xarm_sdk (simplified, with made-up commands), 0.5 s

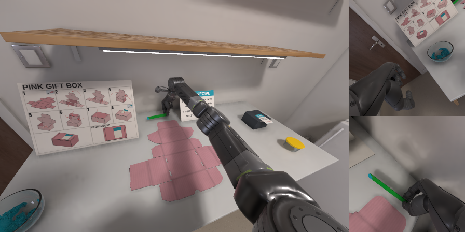R 674 -385 836, -33 9 -94, 94 -6 -33, 0, tips 14 40 123, 22 51 125, 6 50 125, -10 43 56, -22 42 51. L 369 432 953, 8 -2 -100, -96 26 -8, 22, tips 16 -21 107, 16 -73 108, 6 -44 74, -10 -40 66, -22 -39 59. Base. Head -34 29. Camera 147 -50 1285, 64 -49 -59, -55 -83 9
right.set_servo_cartesian([673.9, -385.3, 835.6, -160.5, -3.6, 85.1])
right.set_gripper_position(0)
right.move_thumb(14.3, 39.7, 123.2)
right.move_index(21.9, 51.1, 125.1)
right.move_middle(5.6, 49.8, 124.6)
right.move_ring(-9.8, 42.9, 56.2)
right.move_little(-22.0, 41.9, 50.7)
left.set_servo_cartesian([368.6, 432.0, 953.1, -175.2, -0.1, -104.9])
left.set_gripper_position(197)
left.move_thumb(16.4, -21.1, 106.7)
left.move_index(16.4, -72.9, 108.1)
left.move_middle(6.4, -43.7, 73.8)
left.move_ring(-9.9, -40.4, 65.9)
left.move_little(-21.5, -38.7, 59.4)
base.move(0.0, 0.0, 0.0)
head.move(-33.9, 29.2)

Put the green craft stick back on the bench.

right.set_servo_cartesian([675.0, -386.3, 817.3, -160.5, -3.6, 85.1])
right.set_gripper_position(2)
right.move_thumb(15.5, 64.4, 111.7)
right.move_index(19.8, 38.3, 119.8)
right.move_middle(4.9, 36.8, 116.5)
right.move_ring(-9.9, 43.1, 56.1)
right.move_little(-21.3, 41.1, 51.3)
left.set_servo_cartesian([369.0, 431.7, 953.0, -175.2, -0.1, -104.9])
left.set_gripper_position(195)
left.move_thumb(16.3, -21.1, 106.7)
left.move_middle(6.4, -43.7, 73.9)
left.move_ring(-9.9, -40.4, 65.4)
left.move_little(-21.3, -38.7, 59.4)
base.move(0.0, -0.1, 0.0)
